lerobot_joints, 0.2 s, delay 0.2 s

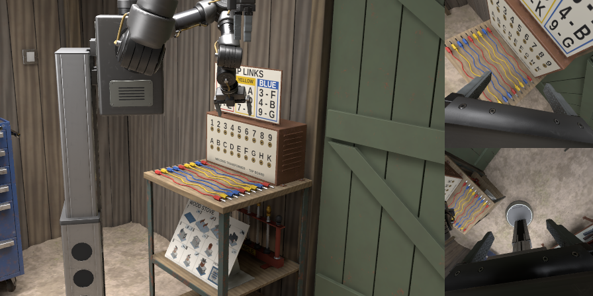R joints 161 9 -124 113 -40 57 -161, 378 -78 1444, 0 0 -100, 0 -100 0, 110. L joints 113 17 -141 129 -78 -17 85, 463 348 1130, 29 51 -81, 92 -38 8, 110. Torso joints 929. Base. Camera 1 -1576 1510, 20 94 -26, 98 -21 2
{"right_j1.pos": 161.1, "right_j2.pos": 9.0, "right_j3.pos": -123.9, "right_j4.pos": 113.1, "right_j5.pos": -39.9, "right_j6.pos": 56.9, "right_j7.pos": -161.0, "right_grip.pos": 100, "left_j1.pos": 112.9, "left_j2.pos": 17.3, "left_j3.pos": -140.7, "left_j4.pos": 129.4, "left_j5.pos": -77.9, "left_j6.pos": -17.4, "left_j7.pos": 85.4, "left_grip.pos": 100, "t1.pos": 929.0, "forward.pos": 0.0, "left.pos": 0.0, "turn_left.pos": 0.0}

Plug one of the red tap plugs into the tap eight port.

{"right_j1.pos": 161.1, "right_j2.pos": 9.0, "right_j3.pos": -123.9, "right_j4.pos": 113.1, "right_j5.pos": -39.9, "right_j6.pos": 56.9, "right_j7.pos": -161.0, "right_grip.pos": 100, "left_j1.pos": 110.2, "left_j2.pos": 16.4, "left_j3.pos": -141.5, "left_j4.pos": 134.6, "left_j5.pos": -78.4, "left_j6.pos": -24.4, "left_j7.pos": 78.8, "left_grip.pos": 100, "t1.pos": 929.1, "forward.pos": 0.2, "left.pos": 0.0, "turn_left.pos": 0.0}
